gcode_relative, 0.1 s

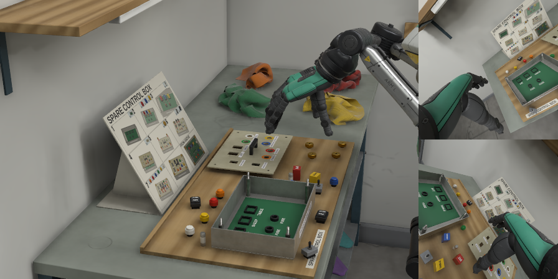R 499 -4 221, 16 0 -99, 87 47 14, 96, tips 15 -12 123, 21 106 124, 4 106 125, -13 107 122, -28 104 102. L 405 437 356, 0 0 -100, -100 0 0, 96, tips 15 12 123, 21 -106 124, 4 -106 125, -13 -107 122, -28 -104 102. Base. Camera 162 1782 898, 29 -88 -38, -95 -31 -2

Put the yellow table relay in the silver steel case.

T1 G91 G1 X-4.1 Y-7.9 Z-3.4 A0.4 B2.1 C-3.1 S96.0
